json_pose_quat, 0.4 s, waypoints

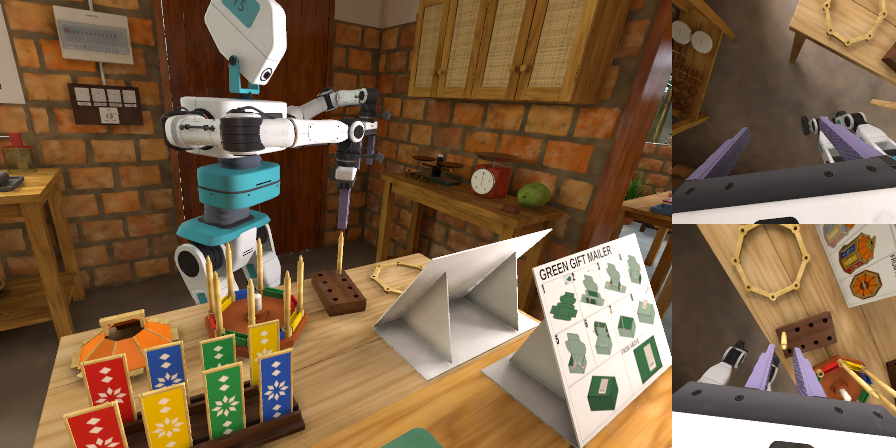R 470 -62 206, 0 -1 -100, 33 -95 0, 34. L 350 375 300, 0 0 -100, 0 -100 0, 128. Base. Camera 837 -899 538, -40 85 -35, 90 44 6
{"right": {"position": [0.470, -0.062, 0.206], "rotation": [0.003, 0.986, 0.165, -0.002], "gripper": 0.034}, "left": {"position": [0.350, 0.375, 0.300], "rotation": [0.000, 1.000, 0.000, 0.000], "gripper": 0.128}, "base": [0.000, 0.000, 0.000]}

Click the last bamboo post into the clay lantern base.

{"right": {"position": [0.469, -0.062, 0.136]}}
